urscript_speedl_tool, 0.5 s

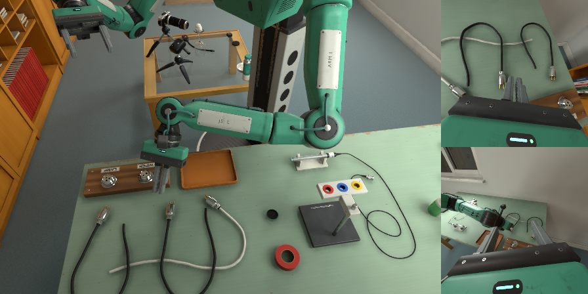R -315 365 630, 44 33 -83, -85 -13 -51, 73. L -165 639 406, -20 76 -62, -97 -7 23, 6. Camera 731, 0 76 65, 100 0 0

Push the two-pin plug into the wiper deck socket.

speedl(in_tool([0.000, 0.000, 0.000, 0.00, 0.00, 0.00]), a=5) # right
rq_move(86) # right
speedl(in_tool([0.000, -0.032, 0.026, 0.16, -0.43, -0.15]), a=5) # left
rq_move(157) # left
